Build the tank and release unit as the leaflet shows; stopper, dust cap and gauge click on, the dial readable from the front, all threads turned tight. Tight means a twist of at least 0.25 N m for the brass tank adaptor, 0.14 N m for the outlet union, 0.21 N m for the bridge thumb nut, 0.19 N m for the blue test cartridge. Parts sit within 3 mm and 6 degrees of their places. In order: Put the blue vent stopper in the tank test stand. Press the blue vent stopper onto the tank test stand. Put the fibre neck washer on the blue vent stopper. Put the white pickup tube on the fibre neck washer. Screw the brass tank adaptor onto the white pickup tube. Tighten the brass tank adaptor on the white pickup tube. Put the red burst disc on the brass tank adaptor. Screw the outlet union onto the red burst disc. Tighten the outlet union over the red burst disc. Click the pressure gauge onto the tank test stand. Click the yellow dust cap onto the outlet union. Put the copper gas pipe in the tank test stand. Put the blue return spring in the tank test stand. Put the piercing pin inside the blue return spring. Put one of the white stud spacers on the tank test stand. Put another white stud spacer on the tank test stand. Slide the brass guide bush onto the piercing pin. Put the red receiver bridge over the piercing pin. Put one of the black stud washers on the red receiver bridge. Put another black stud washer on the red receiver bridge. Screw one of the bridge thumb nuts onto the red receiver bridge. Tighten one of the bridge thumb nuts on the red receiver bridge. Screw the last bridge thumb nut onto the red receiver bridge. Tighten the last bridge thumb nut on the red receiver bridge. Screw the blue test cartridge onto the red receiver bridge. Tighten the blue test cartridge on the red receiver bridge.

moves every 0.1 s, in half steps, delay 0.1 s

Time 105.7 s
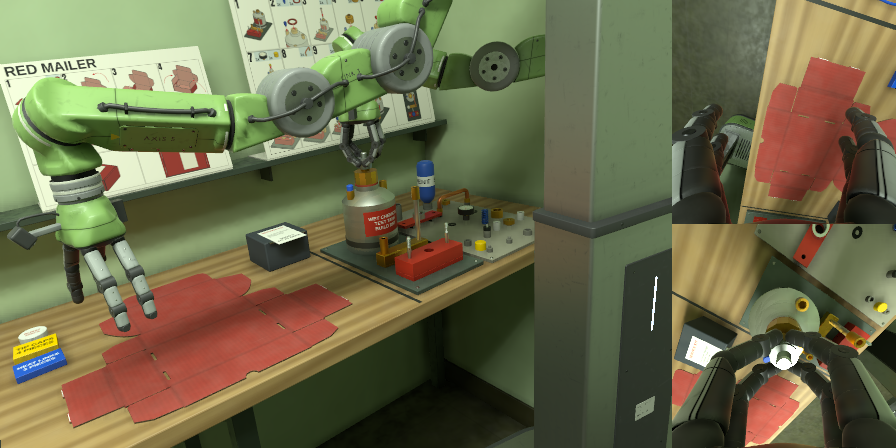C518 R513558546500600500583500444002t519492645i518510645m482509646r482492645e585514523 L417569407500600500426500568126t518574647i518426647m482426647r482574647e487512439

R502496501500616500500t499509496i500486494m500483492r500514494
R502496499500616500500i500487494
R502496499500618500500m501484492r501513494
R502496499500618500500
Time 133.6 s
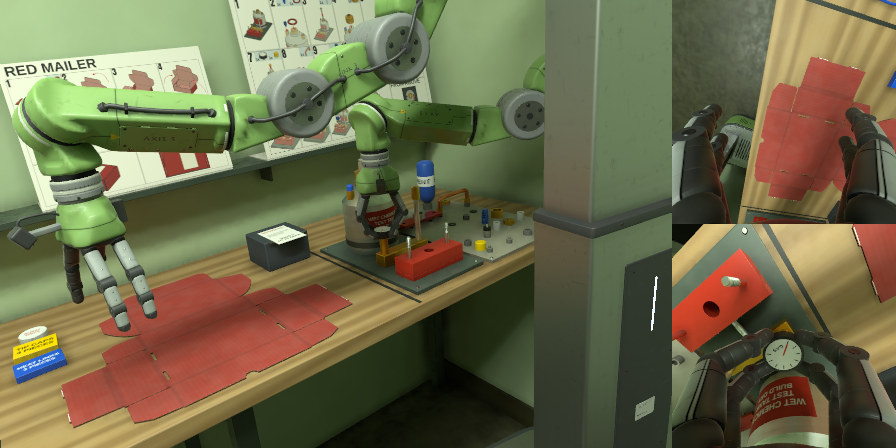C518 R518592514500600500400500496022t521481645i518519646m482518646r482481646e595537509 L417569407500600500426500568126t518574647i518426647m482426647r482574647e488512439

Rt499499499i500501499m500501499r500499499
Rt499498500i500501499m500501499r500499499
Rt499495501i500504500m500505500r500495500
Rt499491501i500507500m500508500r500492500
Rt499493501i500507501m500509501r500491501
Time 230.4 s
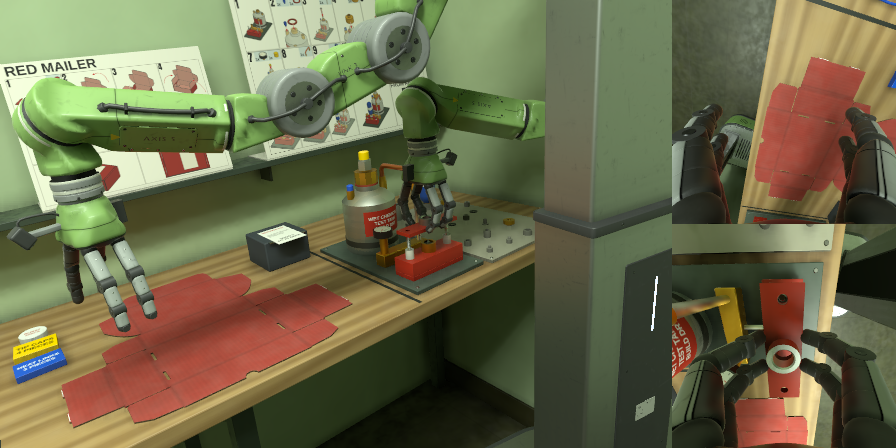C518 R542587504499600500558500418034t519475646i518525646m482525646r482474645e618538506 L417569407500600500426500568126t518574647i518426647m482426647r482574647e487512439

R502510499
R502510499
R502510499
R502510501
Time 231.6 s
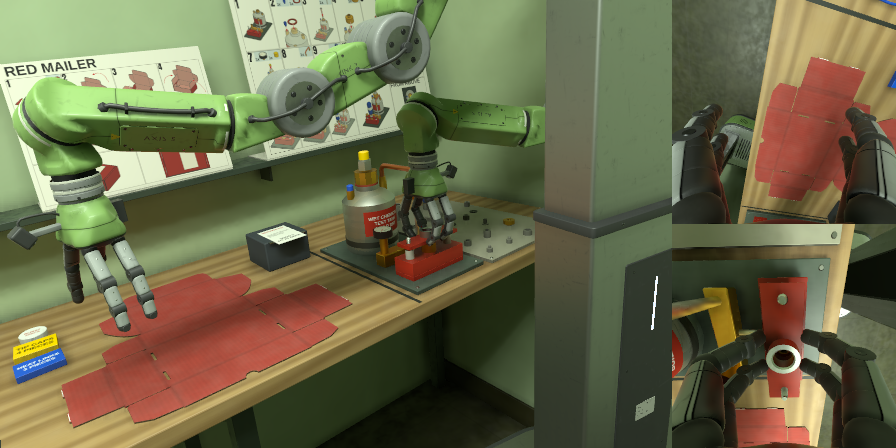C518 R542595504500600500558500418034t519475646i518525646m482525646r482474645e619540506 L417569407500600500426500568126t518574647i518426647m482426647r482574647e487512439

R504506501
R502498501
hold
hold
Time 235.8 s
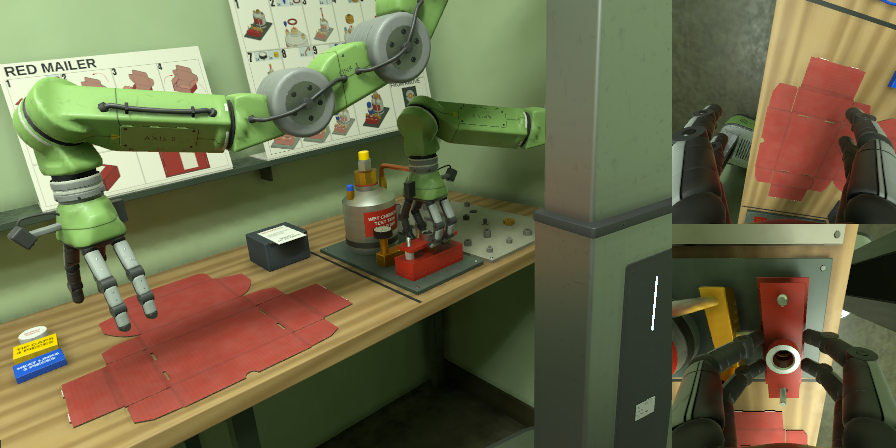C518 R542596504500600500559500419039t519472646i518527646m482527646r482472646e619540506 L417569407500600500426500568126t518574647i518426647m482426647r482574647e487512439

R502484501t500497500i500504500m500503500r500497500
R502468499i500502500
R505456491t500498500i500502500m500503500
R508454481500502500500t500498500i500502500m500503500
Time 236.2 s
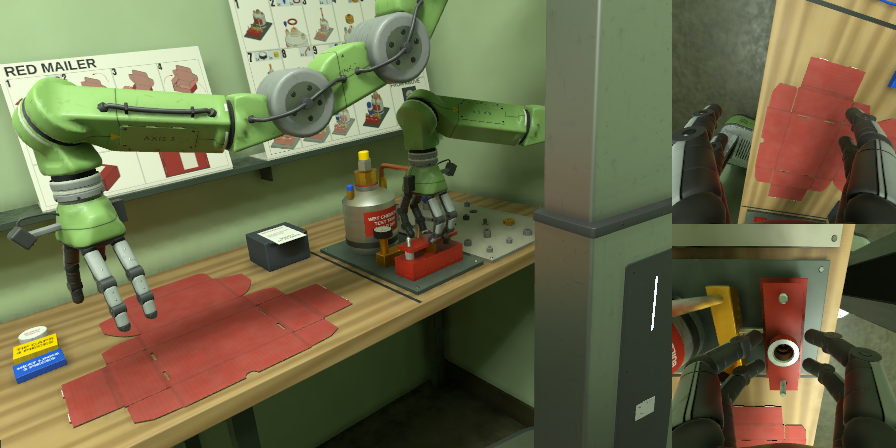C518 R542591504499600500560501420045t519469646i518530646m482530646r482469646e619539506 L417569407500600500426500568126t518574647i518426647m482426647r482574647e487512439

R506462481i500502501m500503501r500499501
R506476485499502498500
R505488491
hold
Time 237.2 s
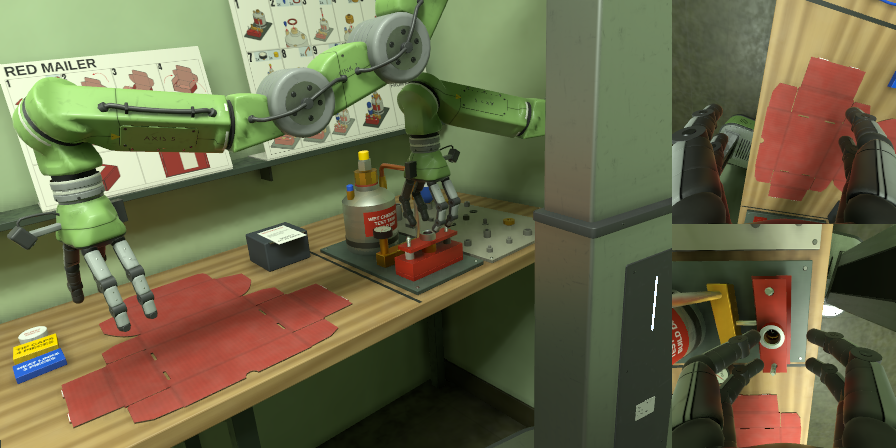C518 R543585500500600500558500419049t519468646i518532647m482533647r482468647e618538505 L417569407500600500426500568126t518574647i518426647m482426647r482574647e487512439

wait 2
Rt500498501i500502500m500502500r500497500
Rt500488504i500512503m500512503r500488503
Rt500473504i500527503m500527503r500473503
Rt500467500i500535500m500534500r500465500
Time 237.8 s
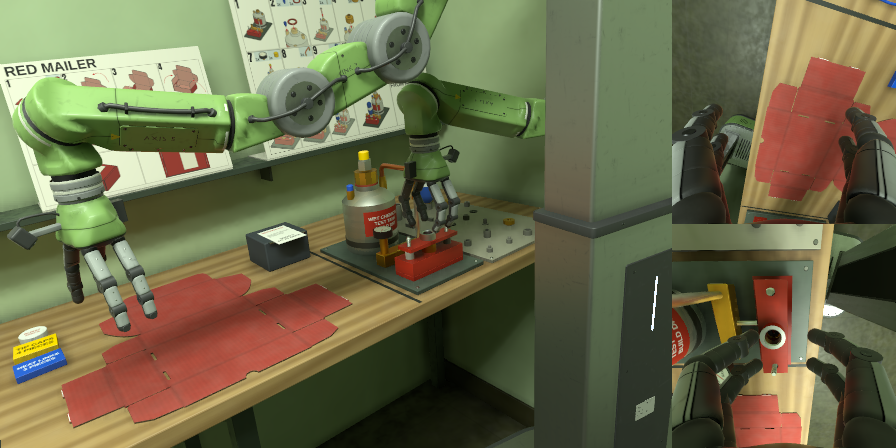C518 R543585501500600500558500419065t519459649i518540649m482540649r482460649e618538505 L417569407500600500426500568126t518574647i518426647m482426647r482574647e487512439

Rt500472497i500529497m500528497r500471497
Rt500485496
hold
Ri500502499
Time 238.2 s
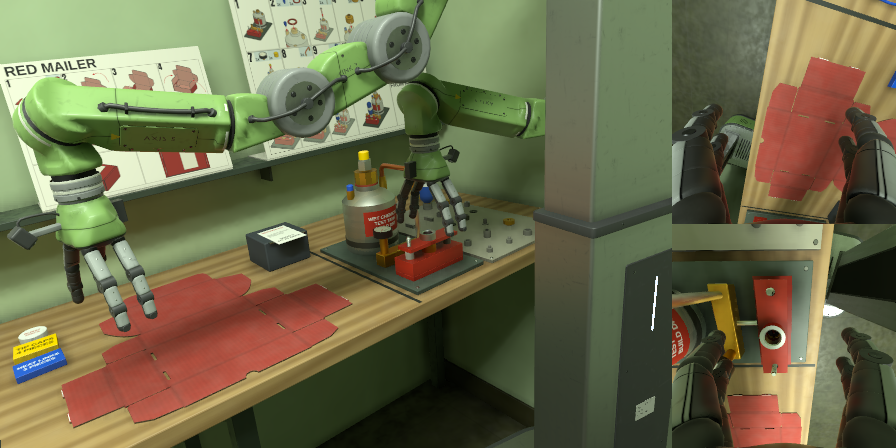C518 R543585501500600500558500419126t519427647i518573647m482572647r482427647e618538505 L417569407500600500426500568126t518574647i518426647m482426647r482574647e487512439

hold
R509498505t500511500i500495499m500495499r500505499
R520496510500498500500t500514501i500489500m500489500r500511500
R534498518500496500500t500511500i500489500m500489500r500511500
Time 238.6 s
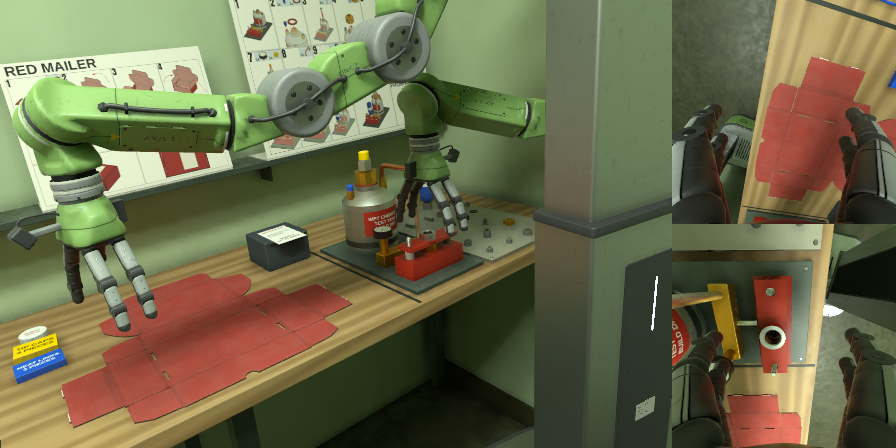C518 R544585501500600500558500419121t519433647i518570647m482569647r482430647e620538506 L417569407500600500426500568126t518574647i518426647m482426647r482574647e487512439

R548508527500492500500t500507500i500489500m500489500r500511500
R556516537500490500500t500505500i500489500m500490500r500511500
R559524549500488500500t500504500i500489500m500490500r500511500
R554526558500488500500t500504500i500489500m500490500r500511500
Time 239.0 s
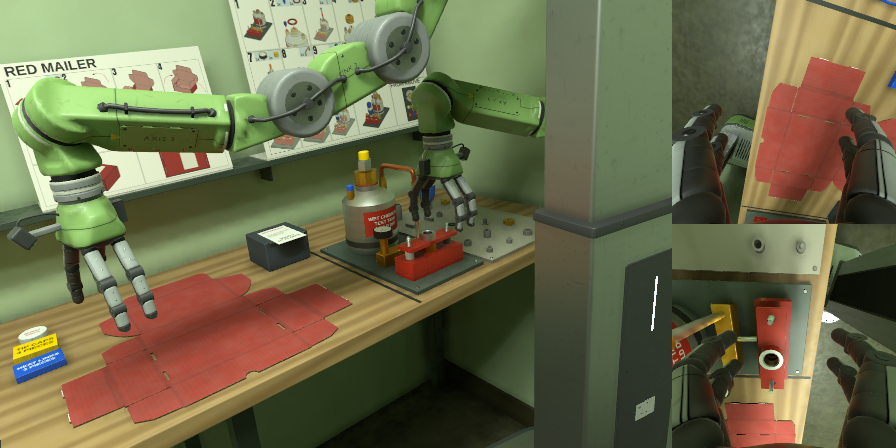C518 R553587508500600500563500422096t519444647i518555647m482555647r482445647e630539507 L417569407500600500426500568126t518574647i518426647m482426647r482574647e487512439

R548528564502486501500t500506500i500489498m500489499r500511498
R538526570502484501500t500507499i500489493m500489494r500511493
R528526575502484501500t500508499i500488487m500488488r500512487
R519524578501484498500t500508496i500488486m500488485r500512486
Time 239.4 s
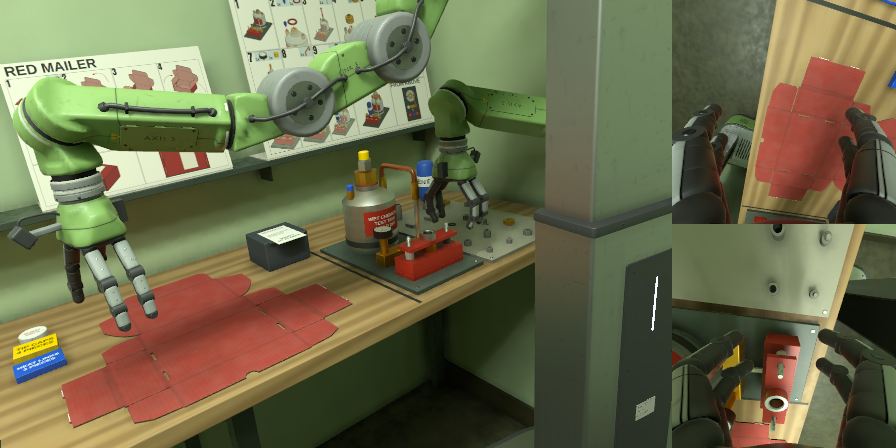C518 R562592521499600499571500430073t519451646i518540642m482541643r482460642e637540506 L417569407500600500426500568126t518574647i518426647m482426647r482574647e487512439

R512522581502484499500t500509493i500489491m500489490r500511491
R507520583502482501500t500509490i500490496m500490495r500510496
R507520583502482501500t500512488i500497499m500497499r500502499
R505518583502482501500t500510491i500496499m500496499r500504499
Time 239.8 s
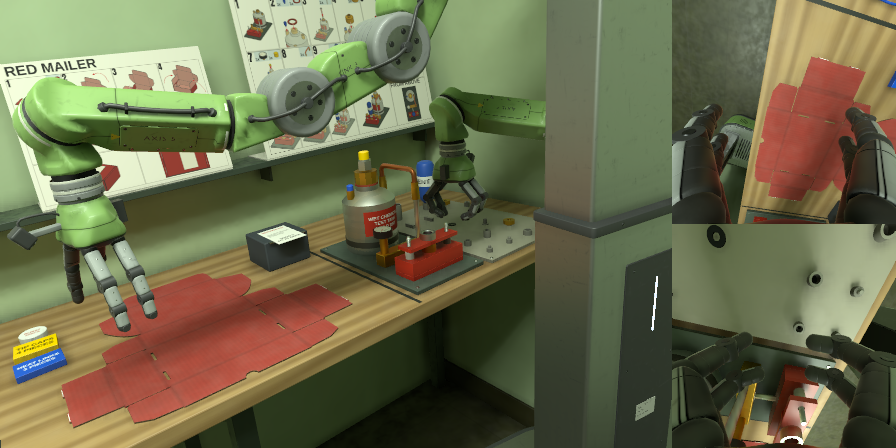C518 R564597538500600499579499439047t519464637i518526631m482527631r482474631e634540508 L417569407500600500426500568126t518574647i518426647m482426647r482574647e487512439

R505518581502482501500t500508496i500498500m500497500
R507520581502482501500t500505499r500503500
R510524580502482501500t500498503i500499500m500499500r500501500
R512526572502484501500t500503499i500490496m500490496r500510497
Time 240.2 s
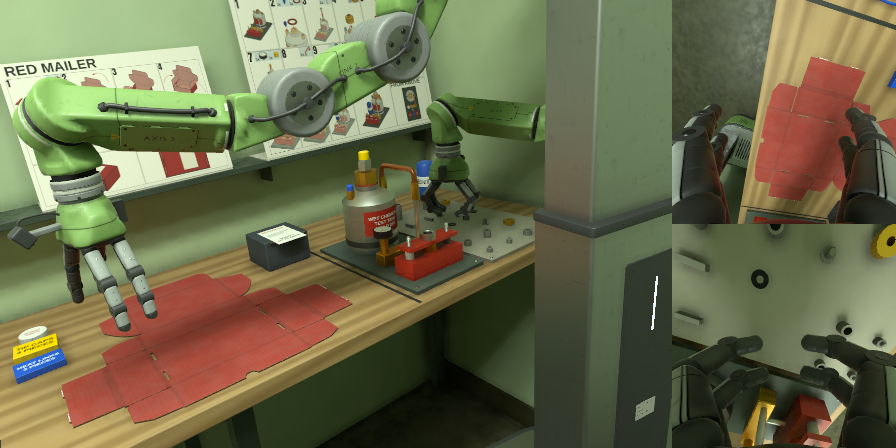C518 R565601555500600499586500449034t519474631i518524631m482524631r482476630e628540512 L417569407500600500426500568126t518574647i518426647m482426647r482574647e487512439

R514526560502486501500t500503499i500499500m500499500r500500501
R511524541502490501500i500502501m500502501r500498501
R506522521
R505518506
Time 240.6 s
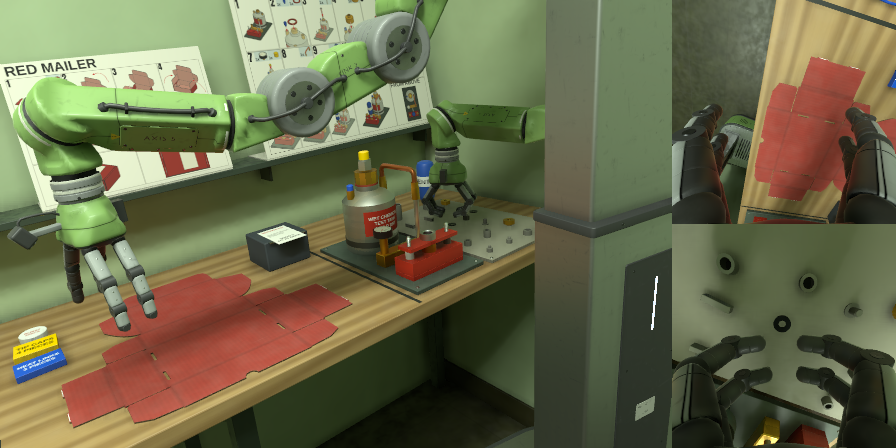C518 R567607566500600499590500457030t519476631i518522630m482522630r482478631e625540516 L417569407500600500426500568126t518574647i518426647m482426647r482574647e487512439

hold
R502502499
hold
hold
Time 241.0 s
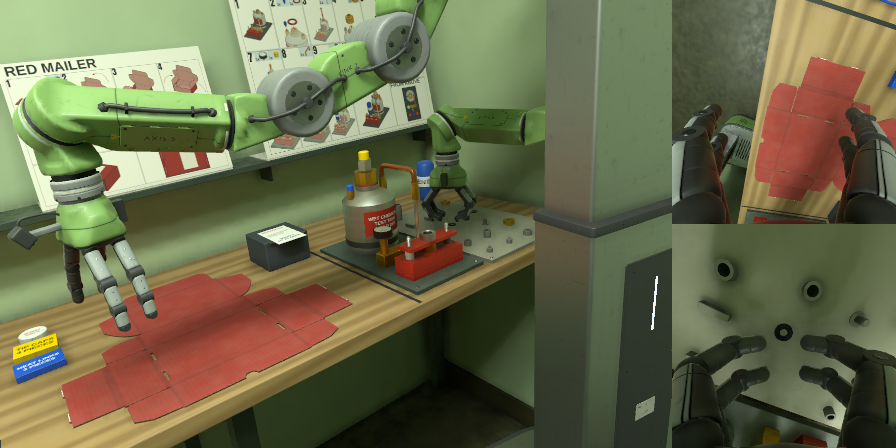C518 R567609566500600500590500457031t519476631i518523631m482523631r482477631e625541516 L417569407500600500426500568126t518574647i518426647m482426647r482574647e487512439

R502508499
R502516499502498501500
R502524499
R501526498
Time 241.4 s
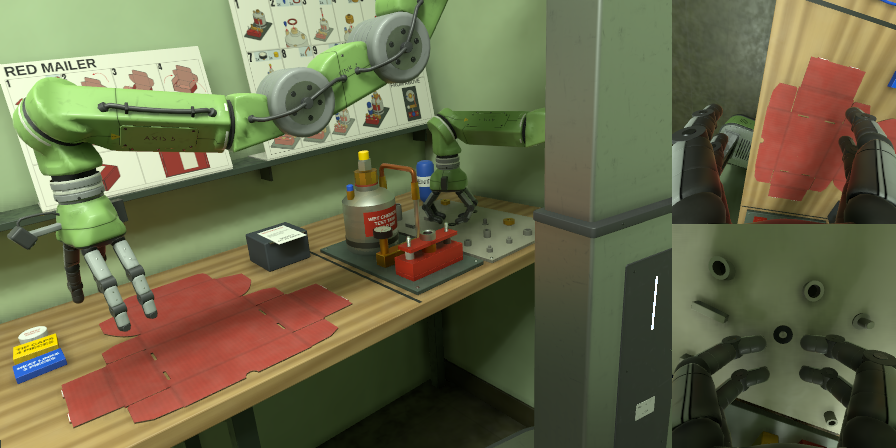C518 R567612566500600500591500458032t519476631i518523631m482523631r482477631e625541516 L417569407500600500426500568126t518574647i518426647m482426647r482574647e487512439

R501522498500500500500
R502512501
hold
hold
Rt500503500i500497500m500497500r500503500
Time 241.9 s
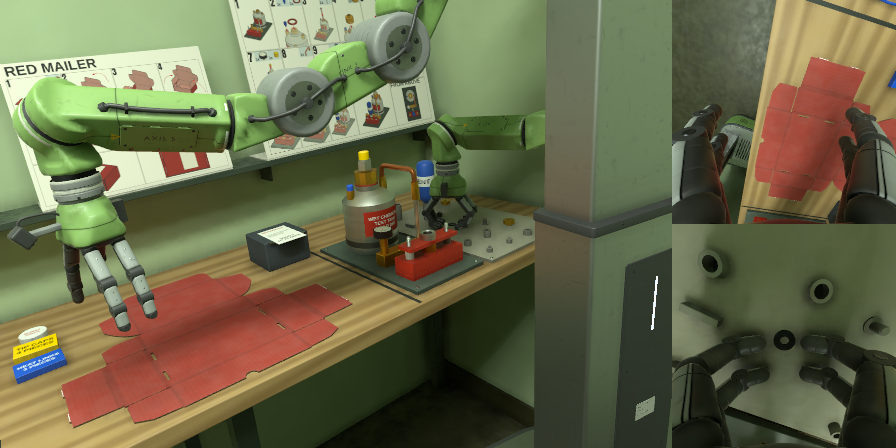C518 R566614566500600501591500458031t519476631i518523630m482523630r482477630e625542516 L417569407500600500426500568126t518574647i518426647m482426647r482574647e487512439

Rt500505500i500495500m500495500r500505500
hold
Rt500503500i500495500m500496500r500505500
Rt500502500i500495500m500496500r500505500
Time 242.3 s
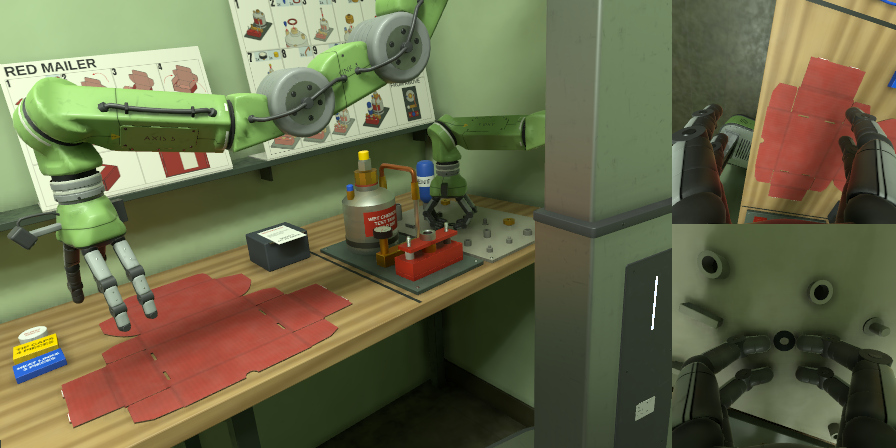C518 R566615566500600501591500458021t519481630i518518630m482518630r482482630e625542516 L417569407500600500426500568126t518574647i518426647m482426647r482574647e487512439

Rt500502500m500496500
Rt500503500i500496500m500496500r500504500
Rt500504501i500496501m500496501r500504501
Rt500499500i500500501m500496500r500504500
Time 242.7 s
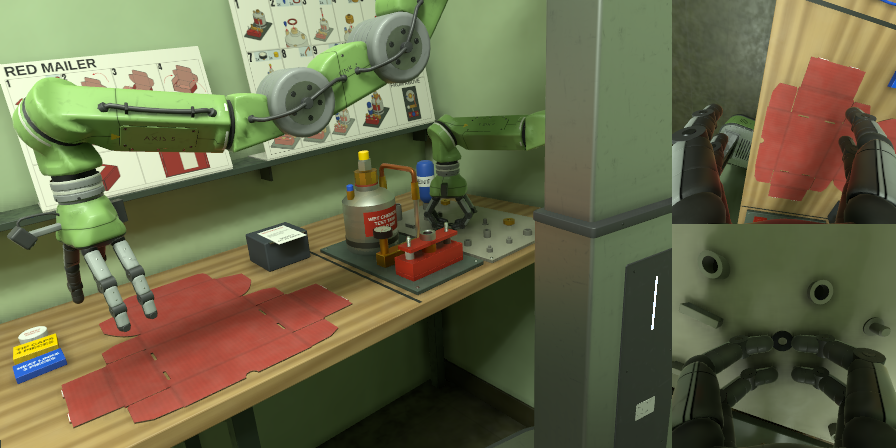C518 R566614566500600501591501458016t519483631i518515631m482514630r482487630e625542516 L417569407500600500426500568126t518574647i518426647m482426647r482574647e487512439

Rm500495500r500505500
Rm500495500r500505500
Ri500501500m500495500r500505500
Rm500495500r500505500
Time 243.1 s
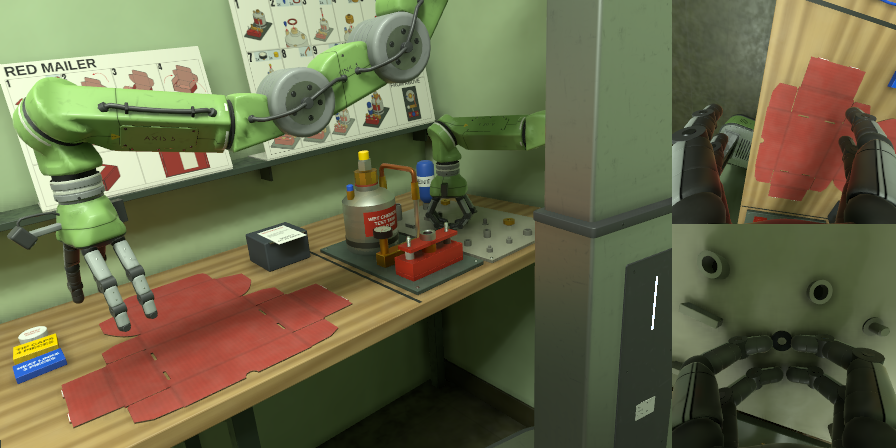C518 R566615566500600501591500458017t519482630i518515630m482508630r482493630e625542516 L417569407500600500426500568126t518574647i518426647m482426647r482574647e487512439

Rt500502500i500499500m500499500r500501500
Rt500505499i500495498m500497498r500503498
Rt500506498i500493497m500496497r500505497
R503500497
R501482490500492500500m500496498r500504498
R499460477500480500500
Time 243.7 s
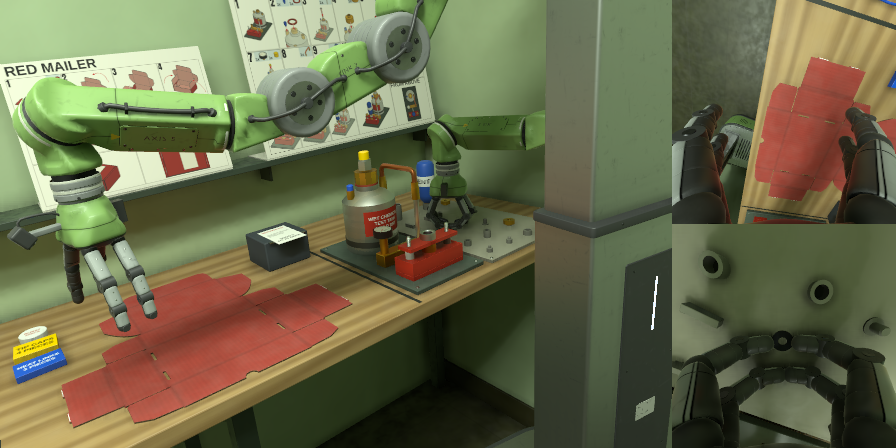C518 R566614566500600501591500458016t519483631i518515631m482507630r482495630e625542516 L417569407500600500426500568126t518574647i518426647m482426647r482574647e487512439

R496448451500456500500i500493497
R499448418498432499500
R505450389498412499500
R514450375500402500500
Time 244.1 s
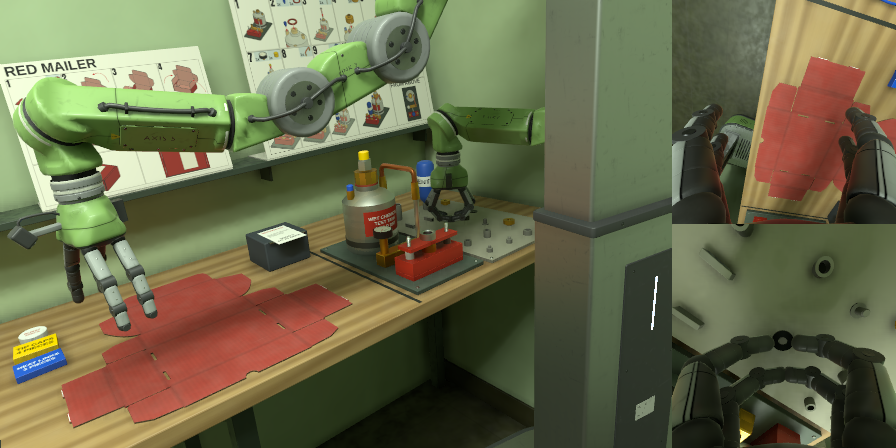C518 R566604554500600501600500493016t519484631i518515631m482507630r482494630e632540509 L417569407500600500426500568126t518574647i518426647m482426647r482574647e487512439

R518450368498400499500
R516450369498398499500
R498450380498398499500
R479452396498398499500
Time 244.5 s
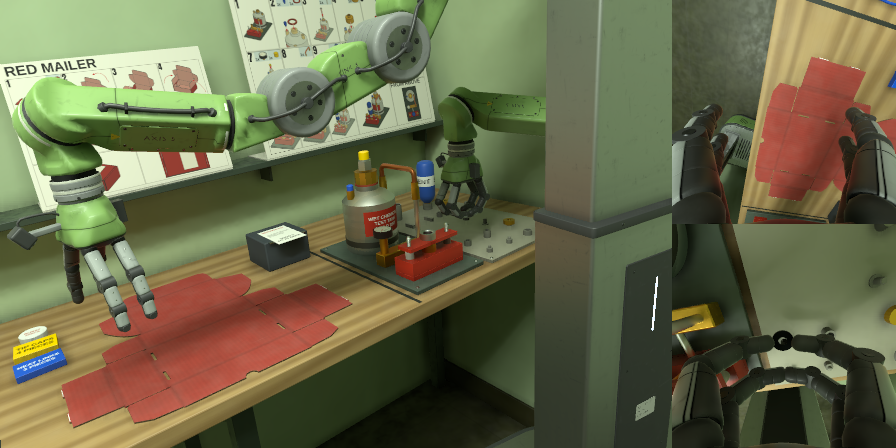C518 R568594527499600502580500560016t519484631i518515631m482507630r482494630e643536505 L417569407500600500426500568126t518574647i518426647m482426647r482574647e487512439

R457464421496410499500
R450480444497426497500
R459500469498452499500
R477516485498474499500
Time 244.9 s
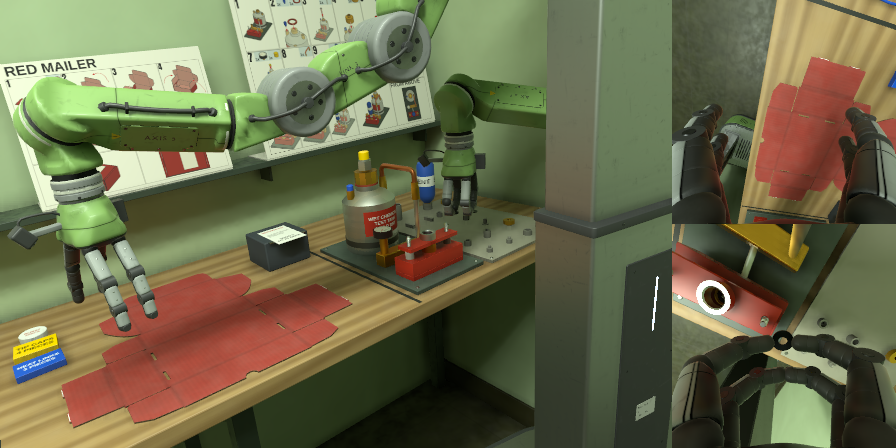C518 R560588512500600501533499594016t519484631i518515631m482507630r482494630e636534507 L417569407500600500426500568126t518574647i518426647m482426647r482574647e487512439

R491516495498490501500
hold
R502500501
hold
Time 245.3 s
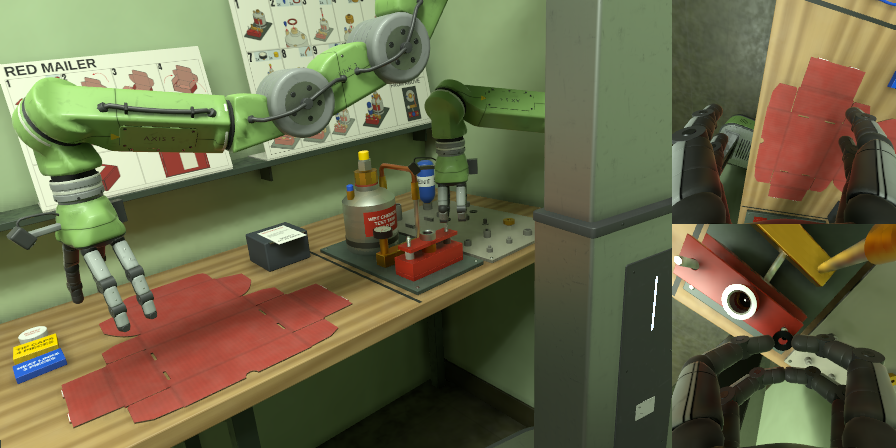C518 R558590511500600500526500596016t519484631i518515631m482507630r482494630e635535507 L417569407500600500426500568126t518574647i518426647m482426647r482574647e487512439

R502500501
R501500502
R501502502
R504506501
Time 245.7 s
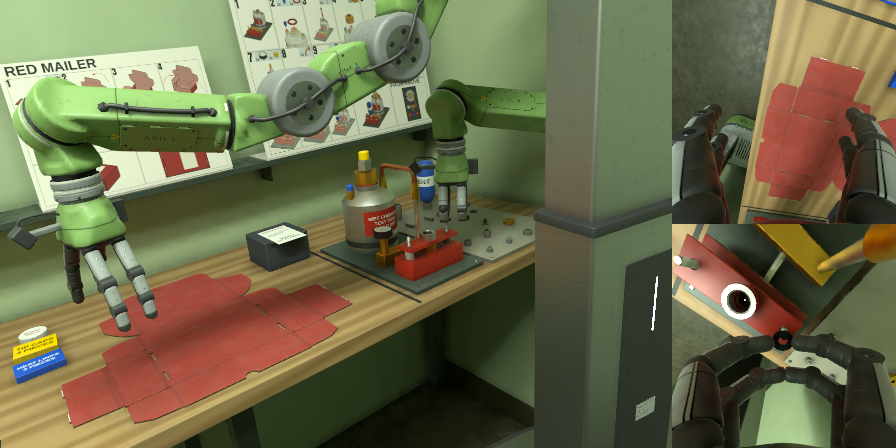C518 R558590511500600500527500596016t519484631i518515631m482507630r482494630e635535507 L417569407500600500426500568126t518574647i518426647m482426647r482574647e487512439

R504510501
R502512501
R502512501
R502512501
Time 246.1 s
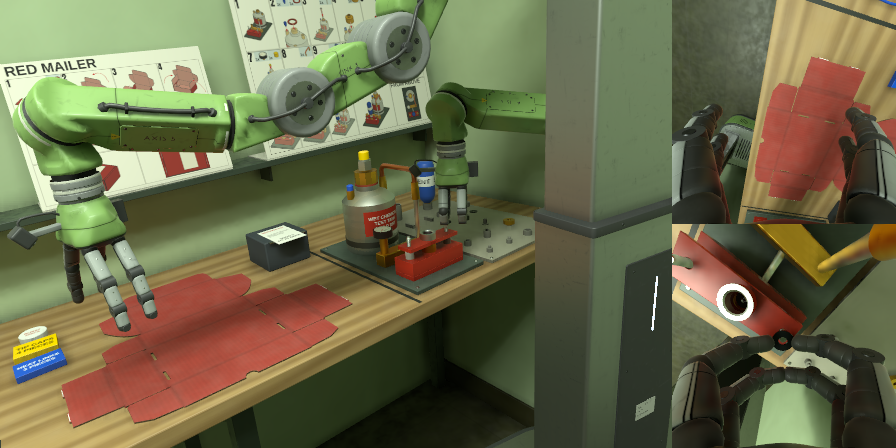C518 R558593512500600500527500596016t519484631i518515631m482507630r482494630e635535507 L417569407500600500426500568126t518574647i518426647m482426647r482574647e487512439

R502512501
R502512501
R502510499
R502510499
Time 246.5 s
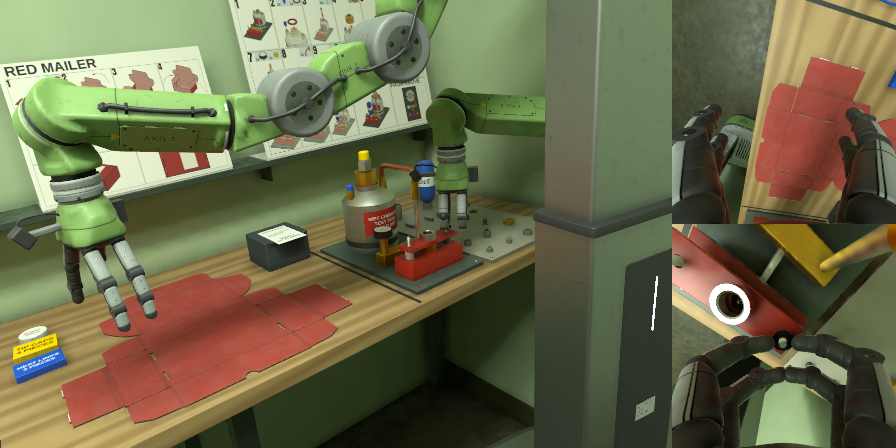C518 R558595512500600500527500596016t519484631i518515631m482507630r482494630e635536507 L417569407500600500426500568126t518574647i518426647m482426647r482574647e487512439

R502510501
hold
R502502501
hold
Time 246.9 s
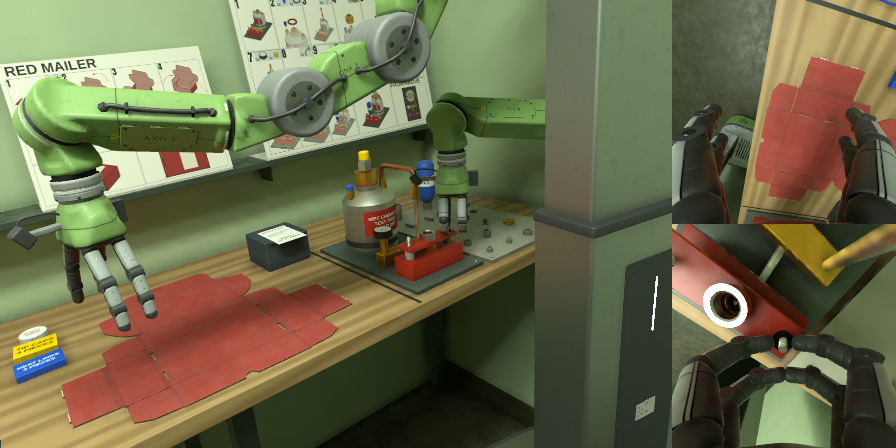C518 R558597512500600500527500596016t519484631i518515631m482507630r482494630e635536507 L417569407500600500426500568126t518574647i518426647m482426647r482574647e487512439

hold
R502500501500498500500t500503499i500495498m500497499r500502499
Rt500501500i500499500m500499500r500501500
R502498501500498500500t500499500i500501500m500501500r500499500
Rt500498500i500502500m500502500r500499500
Rt500497500i500503500r500498500
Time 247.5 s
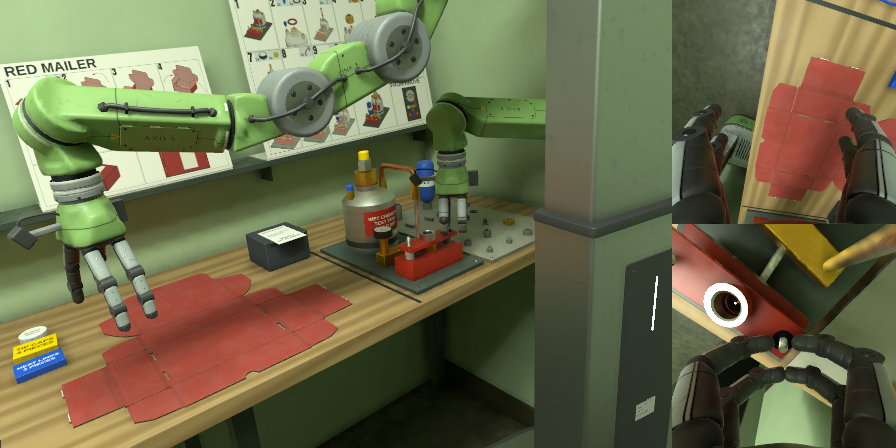C518 R558597512500600500525500597017t519483631i518516631m482508630r482493630e635536507 L417569407500600500426500568126t518574647i518426647m482426647r482574647e487512439

R504496501t500494500i500507500m500511500r500487500
R508478502500502500500t500492500i500509499m500514500r500484500
R518462509500508500500t500496499i500506499m500512500
R540462528500524500500i500502499
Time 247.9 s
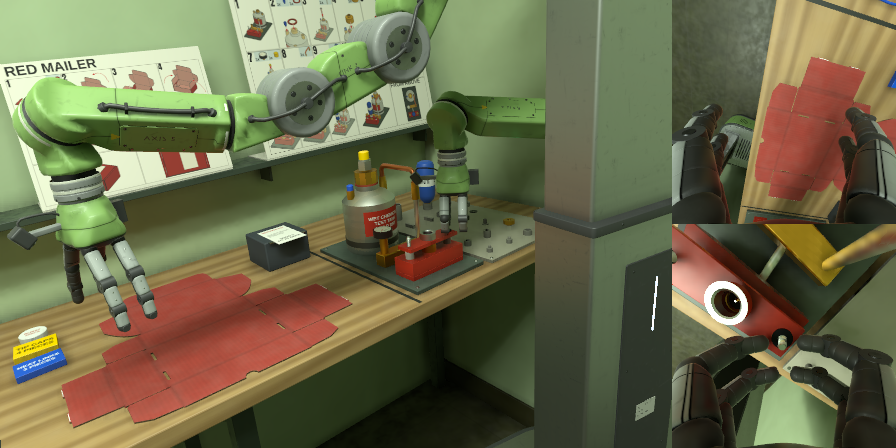C518 R558594512500600500526500596032t519476631i518523631m482519630r482481630e636535506 L417569407500600500426500568126t518574647i518426647m482426647r482574647e487512439

R563476550500540500500t500501500i500499500
R572498575500554500500
R568514595501562498500m500501500
R556526608501564498500
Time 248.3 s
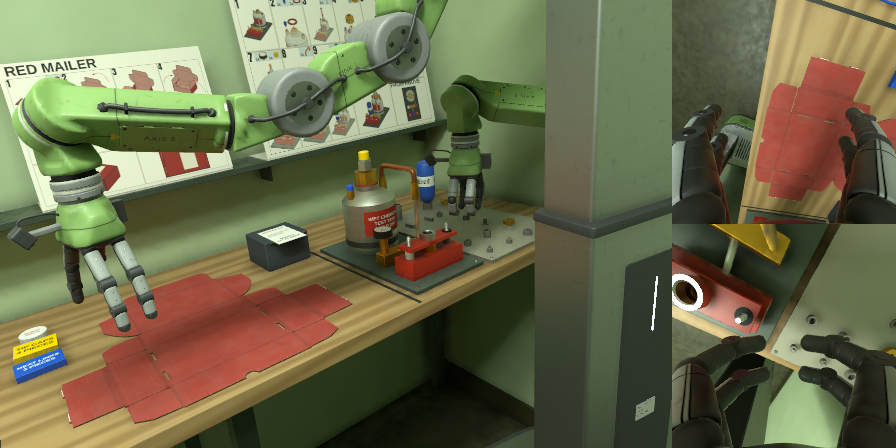C518 R570591524499600499554501584031t519476631i518523630m482523630r482477630e646535503 L417569407500600500426500568126t518574647i518426647m482426647r482574647e487512439

R543530617501564498500
R529530621502562499500
R524526624502562499500
R522524625502562499500
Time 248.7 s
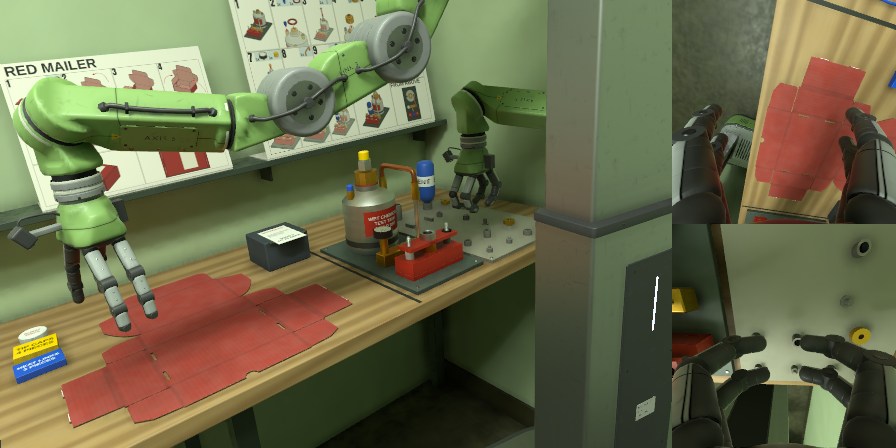C518 R578596547500600499585501553031t519476631i518523630m482523630r482477630e640537504 L417569407500600500426500568126t518574647i518426647m482426647r482574647e487512439

R524524626502562499500
R526526624502562499500
R530526619502562499500
R532526603502554499500
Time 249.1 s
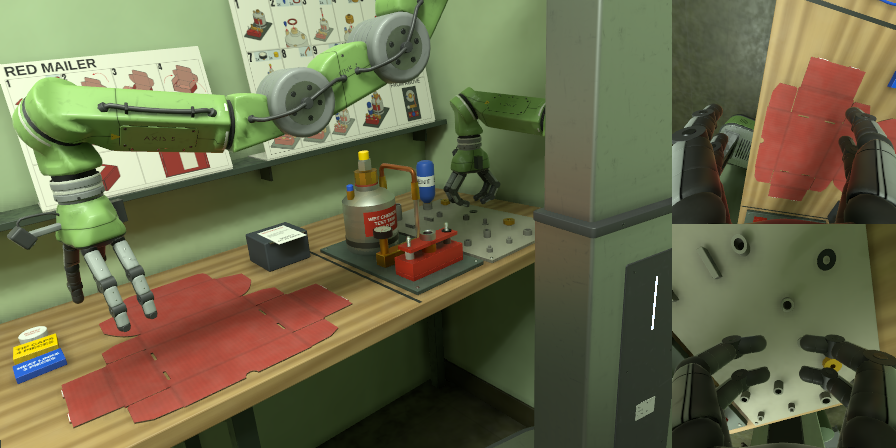C518 R582601572500600499599500512031t519476631i518523630m482523630r482477630e630538515 L417569407500600500426500568126t518574647i518426647m482426647r482574647e487512439

R531526580504544499500
R523528550504530501500
R513526527502516501500
R505518510
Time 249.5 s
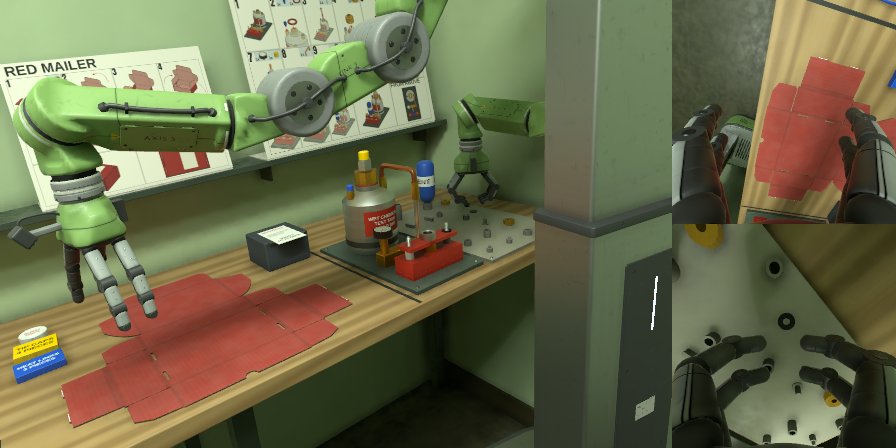C518 R587607587500600499599500484031t519476631i518523630m482523630r482477630e627539522 L417569407500600500426500568126t518574647i518426647m482426647r482574647e487512439

R504506501502502499500
R502500499
hold
R502500501
